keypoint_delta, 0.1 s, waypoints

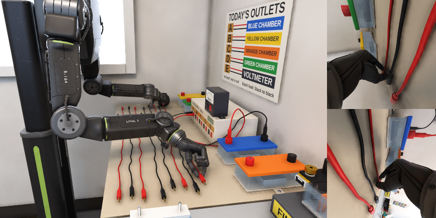R 112 400 616, 12 65 -75, 99 -4 13, 0, tips 12 31 104, 13 48 105, 6 37 60, -9 34 54, -18 33 48. L -1 400 1366, -10 64 76, -99 4 -16, 1, tips 12 -29 104, 13 -49 105, 6 -37 62, -8 -34 55, -18 -33 50. Base. Camera 410, 0 30 95, 100 0 0

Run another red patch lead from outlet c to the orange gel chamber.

R499494500502500501502500501t501504499i501497499m500500497r500500498l501501498 L500493501504501499495502498t501494498i501505499m500500498r500500497l501500497 B500500500
